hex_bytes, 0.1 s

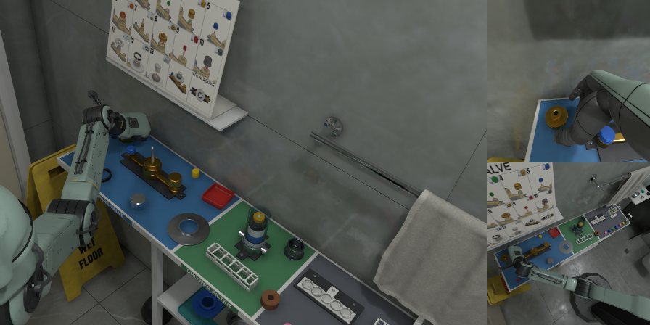R -262 941 1218, -26 82 50, 89 0 46, 52, tips 19 7 149, 19 105 150, 8 52 89, -14 49 80. Camera 988, 8 64 76, 99 -12 0

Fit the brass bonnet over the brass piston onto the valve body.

80080080080080080087A800800800800800800800800800800800800
